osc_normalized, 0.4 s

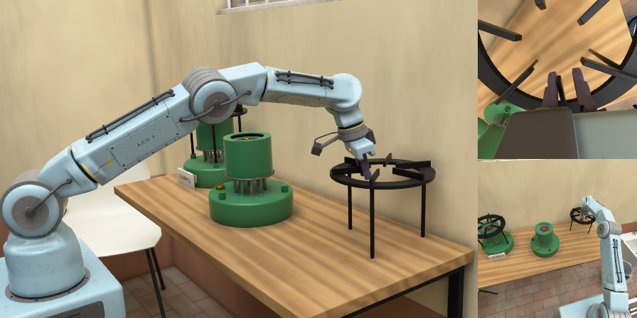R 776 -169 183, 23 -11 -97, -44 -90 0, 22. Base. Camera -81 -1072 533, 48 84 -24, 86 -51 -7

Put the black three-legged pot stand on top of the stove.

[0.003, 0.002, 0.001, 0.000, 0.000, 0.000, 1.00, 0.000, 0.000, 0.000]
